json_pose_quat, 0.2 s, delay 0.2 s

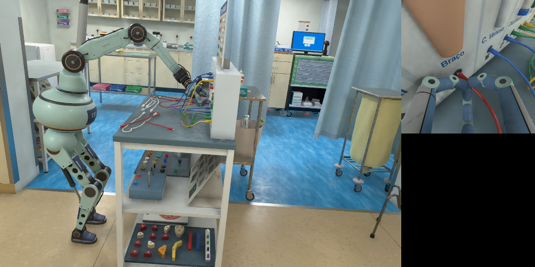R 707 -6 929, 62 -60 -51, -78 -45 -43, 1, tips 0 -7 129, 9 3 134, -9 3 134. Base. Camera 658 -1708 1336, 2 94 -33, 100 0 7
{"arm": {"position": [0.707, -0.006, 0.929], "rotation": [0.060, 0.693, -0.523, 0.493], "gripper": 0.001, "thumb": [0.000, -0.007, 0.129], "index": [0.009, 0.003, 0.134], "middle": [-0.009, 0.003, 0.134]}, "base": [0.000, 0.000, 0.000]}

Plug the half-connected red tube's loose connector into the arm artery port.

{"arm": {"position": [0.717, -0.005, 0.930], "rotation": [0.039, 0.692, -0.507, 0.512], "gripper": 0.000, "thumb": [0.000, -0.002, 0.127], "index": [-0.007, -0.004, 0.122], "middle": [0.007, -0.003, 0.122]}}
